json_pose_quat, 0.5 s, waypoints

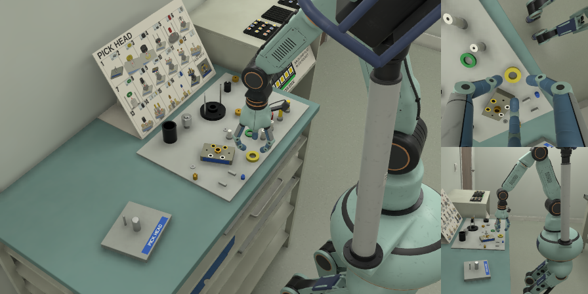R 326 96 72, -1 0 -100, -57 82 0, 47, tips 0 -32 146, 27 16 146, -27 16 146. Base. Camera -285 889 1041, 49 -52 -70, -72 -69 1
{"arm": {"position": [0.326, 0.096, 0.072], "rotation": [0.003, 0.298, -0.955, -0.001], "gripper": 0.047, "thumb": [0.000, -0.032, 0.146], "index": [0.027, 0.016, 0.146], "middle": [-0.027, 0.016, 0.146]}, "base": [0.000, 0.000, 0.000]}

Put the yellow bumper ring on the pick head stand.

{"arm": {"position": [0.330, 0.093, 0.024], "rotation": [-0.002, 0.298, -0.955, 0.001], "thumb": [0.000, -0.033, 0.146], "index": [0.028, 0.016, 0.147], "middle": [-0.028, 0.016, 0.147]}}
